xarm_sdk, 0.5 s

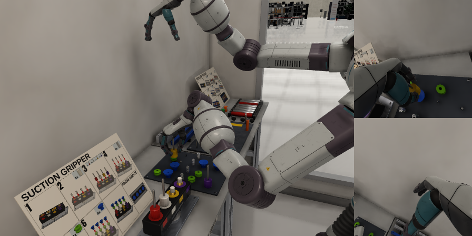R 836 -54 583, 0 0 -100, 100 0 0, 119, tips 21 -14 152, 30 130 154, 6 130 155. L 742 65 98, 0 0 -100, -78 -62 0, 21, tips 22 -38 153, 34 -80 155, 8 -79 154. Base. Camera 262 1032 670, 40 -84 -36, -91 -42 -4
right.set_servo_cartesian([836.1, -53.6, 582.5, 179.8, 0.1, 90.0])
right.set_gripper_position(850)
right.move_thumb(21.3, -13.6, 151.9)
right.move_index(29.9, 129.6, 153.6)
right.move_middle(5.7, 130.2, 154.5)
left.set_servo_cartesian([742.1, 64.9, 97.9, 179.9, -0.1, -51.7])
left.set_gripper_position(150)
left.move_thumb(21.5, -38.3, 152.9)
left.move_index(33.6, -80.4, 154.6)
left.move_middle(8.5, -79.2, 154.3)
base.move(0.0, 0.0, 0.0)

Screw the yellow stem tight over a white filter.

right.set_servo_cartesian([836.0, -53.3, 582.2, 179.8, 0.2, 90.0])
left.set_servo_cartesian([693.9, 174.8, 129.1, 179.9, 0.2, -48.5])
left.set_gripper_position(43)
left.move_thumb(24.4, -65.6, 143.8)
left.move_index(31.4, -65.8, 150.3)
left.move_middle(8.5, -66.1, 148.2)
